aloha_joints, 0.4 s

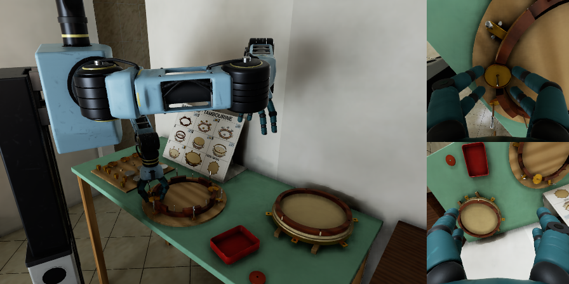R joints 92 31 -83 85 -89 98 144, 522 -126 364, 0 0 -100, 0 100 0, 112, tips 19 -66 131, 19 66 131, -19 66 131, -19 -66 131. L joints 47 42 -106 122 -143 73 83, 236 113 46, 0 0 -100, 99 -17 0, 40, tips 18 28 130, 19 -28 131, -19 -28 131, -19 28 131. Torso joints 862. Base. Camera 8 -817 651, 43 82 -38, 89 -46 0
[0.827, 0.736, -1.850, 2.122, -2.494, 1.281, 1.448, 0.36, 0.018, 0.028, 0.130, 0.019, -0.028, 0.131, -0.019, -0.028, 0.131, -0.019, 0.028, 0.131, 1.604, 0.540, -1.448, 1.480, -1.556, 1.713, 2.514, 1.00, 0.019, -0.066, 0.131, 0.019, 0.066, 0.131, -0.019, 0.066, 0.131, -0.019, -0.066, 0.131, 0.862, 0.000, 0.000, 0.000]

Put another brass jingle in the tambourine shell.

[0.958, 1.044, -1.834, 2.346, -2.378, 1.276, 1.173, 0.36, 0.018, 0.028, 0.130, 0.019, -0.028, 0.131, -0.019, -0.028, 0.131, -0.019, 0.028, 0.131, 1.604, 0.540, -1.448, 1.481, -1.556, 1.714, 2.515, 1.00, 0.019, -0.066, 0.131, 0.019, 0.066, 0.131, -0.019, 0.066, 0.131, -0.019, -0.066, 0.131, 0.862, 0.000, 0.000, 0.000]
